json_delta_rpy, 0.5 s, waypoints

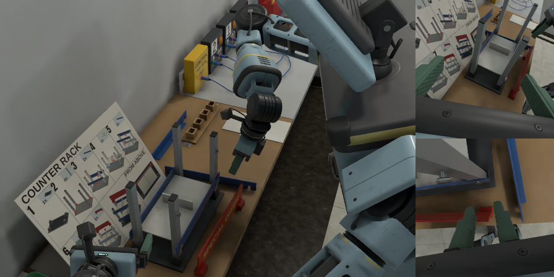R 346 -123 134, 32 4 -95, -16 -98 -10, 27. L 551 266 264, 5 -91 -40, -100 -5 -1, 110. Base. Camera 294 826 986, 10 -78 -62, -99 -13 -1

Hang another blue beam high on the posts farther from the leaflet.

{"right": {"position": {"x": 21.9, "y": -66.1, "z": -73.4}, "rotation": {"roll": 1.1, "pitch": 0.0, "yaw": 1.3}}, "left": {"position": {"x": 0.3, "y": -0.1, "z": 0.0}}, "base": {"forward": -0.2, "left": -0.1, "turn_left": 0.0}}
